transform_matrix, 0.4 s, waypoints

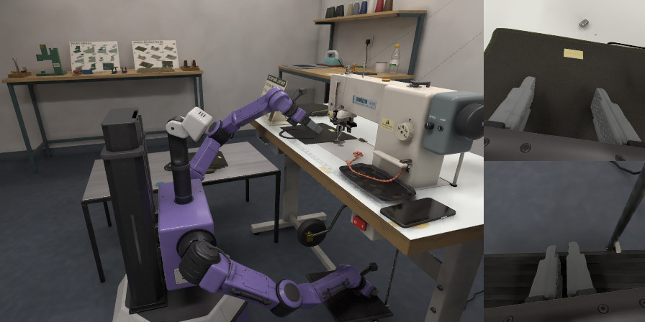R 771 -166 150, 74 13 -66, 16 -99 0, 13. L 604 137 780, 79 -1 -61, -1 -100 0, 70. Base. Camera 21 -959 1127, 22 90 -38, 97 -25 -1
right matrix: 0.651 0.165 0.741 0.771 0.107 -0.986 0.125 -0.166 0.752 -0.002 -0.660 0.150; gripper: 0.013
left matrix: 0.609 -0.010 0.793 0.604 -0.009 -1.000 -0.006 0.137 0.793 -0.003 -0.609 0.780; gripper: 0.070
base: 0.000 0.000 0.000

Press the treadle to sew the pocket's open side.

right matrix: 0.666 0.151 0.731 0.769 0.103 -0.988 0.111 -0.166 0.739 0.002 -0.674 0.136
left matrix: 0.613 -0.005 0.790 0.616 -0.008 -1.000 0.000 0.136 0.790 -0.006 -0.613 0.776
